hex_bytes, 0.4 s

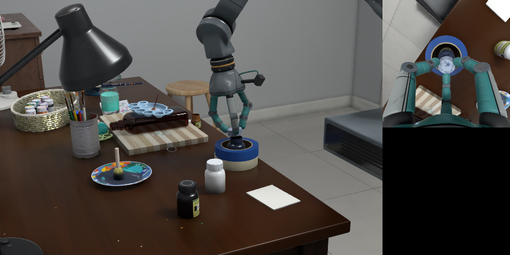R 96 446 1303, 17 98 -6, -83 11 -55, 31, tips 0 -23 146, 21 12 146, -20 12 146. Camera 544, -1 32 95, 100 3 0

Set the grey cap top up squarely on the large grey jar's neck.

80B8038397DC7EB60CE1B800800800800800800800800800
